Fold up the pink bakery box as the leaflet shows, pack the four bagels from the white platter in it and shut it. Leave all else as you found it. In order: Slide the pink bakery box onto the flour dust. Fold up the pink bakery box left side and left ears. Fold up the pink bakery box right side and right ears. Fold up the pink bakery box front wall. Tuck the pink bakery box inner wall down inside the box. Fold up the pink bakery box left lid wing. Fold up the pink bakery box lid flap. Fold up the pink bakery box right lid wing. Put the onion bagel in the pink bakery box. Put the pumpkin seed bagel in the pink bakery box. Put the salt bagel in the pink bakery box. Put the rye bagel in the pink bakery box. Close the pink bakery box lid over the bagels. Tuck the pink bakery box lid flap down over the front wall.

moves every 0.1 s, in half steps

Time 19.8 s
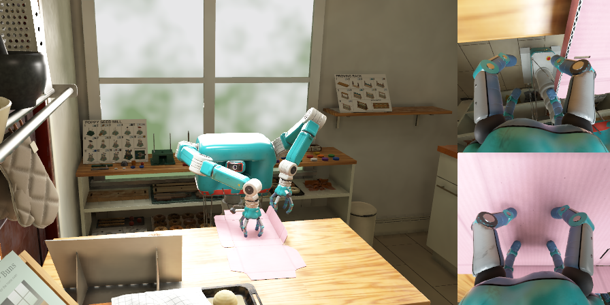C515 R531719706500600500558500581072t500457623i543500623m500543623r457500623e470651743 L568711756486599498442490419073t500543623i543500623m500457624r457500623e610604789

L459508503500466500500e471502482
L458500508500442500500e460488491
L464498510500424500500e449480494
L468498509500416500500e452484494
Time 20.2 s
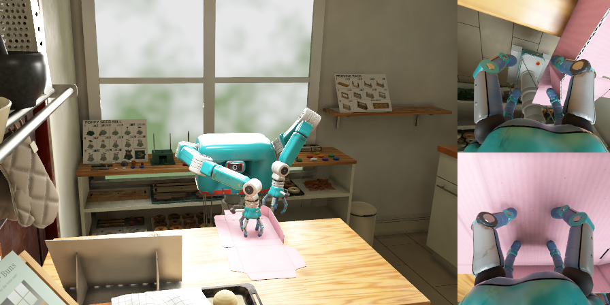C515 R531719706500600500558500581072t500457623i543500623m500543623r457500623e470651743 L559713757489599493479490403073t500543623i543500623m500457624r458500623e601602787

L469498501500416500500e461494492
L473498491499422501500e475506488
Ri501500502 L478498483499432501500e481508485
L489498471500454500500r498500500e488510486
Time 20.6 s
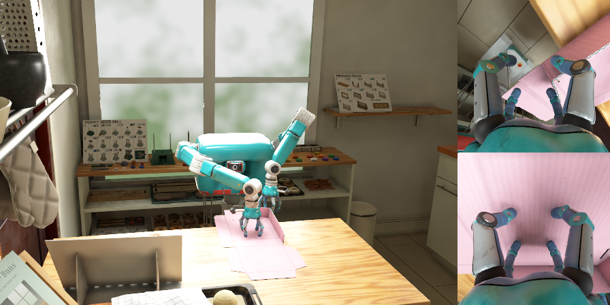C515 R531719706500600500558500581072t500457623i543500623m500543623r457500623e470651743 L554713757493599487529490405073t500543623i543500623m500457624r458500623e595602785

L500498465500478500500
L508498464500502500500
L516498468500520500500
L516500471501526501500
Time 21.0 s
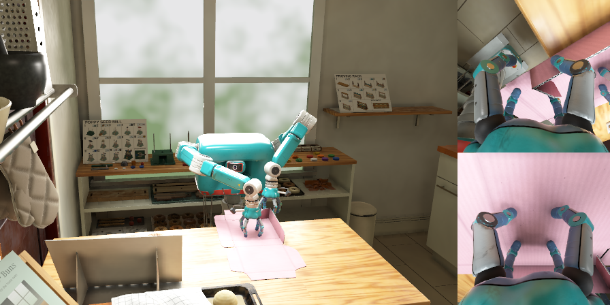C515 R531719706500600500558500581072t500457623i543500623m500543623r457500623e471651743 L555713749495599487536490407073t500543623i543500623m500457624r457500623e598606782

L517500469501530501500
L522498464500544500500
L529498459500556500500
L532498462500564500500t500501499
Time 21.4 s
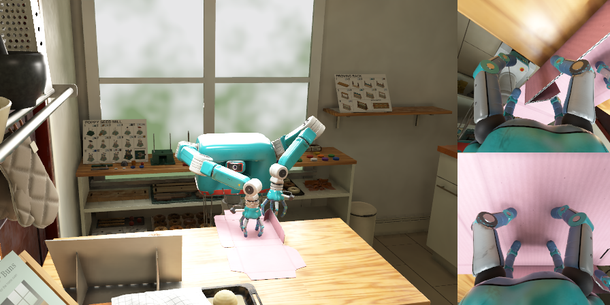C515 R531719706499600500558500581072t500457623i543500623m500543623r457500623e471651743 L559713741490599490506490401072t500543623i543500623m500457624r455500623e609614781

Rr496500501 L528498469500562500500
L518498481500540500500r501500500
L505496494499510499500r502500500
L490484508499482499500r503500500
